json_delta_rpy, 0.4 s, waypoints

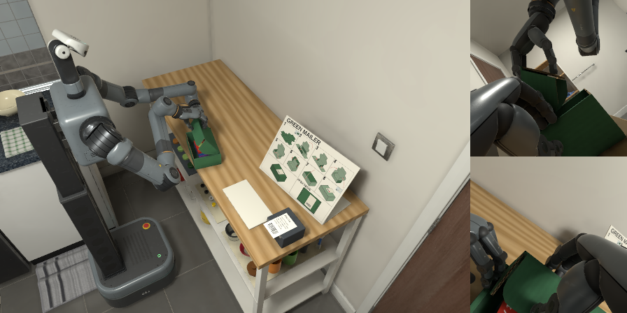R 515 3 1021, 23 -5 -97, 95 -19 23, 43, tips 17 17 124, 26 77 125, 6 76 125, -15 75 121. L 553 85 928, -12 -73 -67, 13 66 -74, 25, tips 16 -27 123, 25 -67 124, 6 -70 126, -13 -41 67. Base. Camera 48 -1223 2113, 34 62 -71, 87 -48 0

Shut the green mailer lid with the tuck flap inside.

{"right": {"position": {"x": -0.2, "y": -1.2, "z": -3.9}, "rotation": {"roll": -0.3, "pitch": -0.7, "yaw": 0.0}, "grip": 0.42, "thumb": {"thumb_x": -1.0, "thumb_y": 0.9, "thumb_z": -1.0}, "index": {"index_x": 0.0, "index_y": -2.0, "index_z": -1.0}, "middle": {"middle_x": 0.0, "middle_y": -1.5, "middle_z": -1.0}, "ring": {"ring_x": 0.1, "ring_y": 0.1, "ring_z": 0.0}}, "left": {"position": {"x": -0.3, "y": -0.5, "z": -8.2}, "rotation": {"roll": 0.2, "pitch": 0.8, "yaw": -0.1}, "grip": 0.10, "thumb": {"thumb_x": -0.6, "thumb_y": -0.5, "thumb_z": -0.5}, "index": {"index_x": 0.1, "index_y": 0.6, "index_z": 0.3}, "middle": {"middle_x": 0.0, "middle_y": 11.6, "middle_z": -3.6}, "ring": {"ring_x": -0.2, "ring_y": 0.0, "ring_z": 0.1}}, "base": {"forward": 0.1, "left": 0.0, "turn_left": 0.0}}
